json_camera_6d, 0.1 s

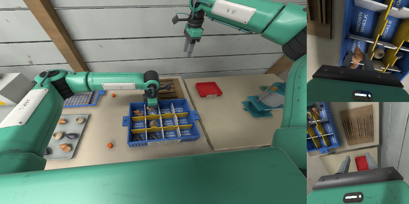R 188 -278 569, 0 61 79, -10 -79 60, 50. L -10 33 618, -1 61 79, 14 78 -60, 35. Base. Camera 581, 0 -61 -79
{"right": {"position": [0.188, -0.278, 0.569], "rotation": [-0.995, 0.076, -0.060, -0.097, -0.791, 0.605], "gripper": 0.050}, "left": {"position": [-0.010, 0.033, 0.618], "rotation": [0.990, -0.108, 0.091, 0.141, 0.785, -0.604], "gripper": 0.035}, "base": [0.000, 0.000, 0.000]}

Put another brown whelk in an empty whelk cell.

{"right": {"position": [0.188, -0.278, 0.569], "rotation": [-0.995, 0.076, -0.060, -0.097, -0.791, 0.605], "gripper": 0.050}, "left": {"position": [-0.011, 0.051, 0.642], "rotation": [0.990, -0.109, 0.089, 0.141, 0.785, -0.603], "gripper": 0.029}, "base": [0.000, 0.000, 0.000]}
